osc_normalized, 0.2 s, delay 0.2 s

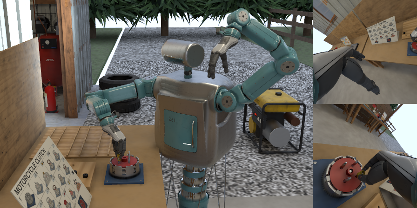R 492 -76 108, 1 1 -100, 19 98 1, 4, tips 16 34 124, 16 60 125, 7 45 63. L 325 306 496, 0 0 -100, -100 0 0, 96, tips 15 12 123, 21 -106 124, 4 -106 125. Base. Camera 1563 1000 776, -75 -60 -28, -63 78 0

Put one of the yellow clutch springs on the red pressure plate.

[-0.001, -0.002, -0.012, 0.000, 0.000, 0.000, 1.00, 0.000, 0.000, 0.000, 0.000, 0.000, 0.000, 0.000, 0.000, 0.000, 0.000, 0.000, 0.000, 0.000, 0.000, 0.000, -1.00, 0.000, 0.000, 0.000, 0.000, 0.000, 0.000, 0.000, 0.000, 0.000, 0.000, 0.000, 0.000]
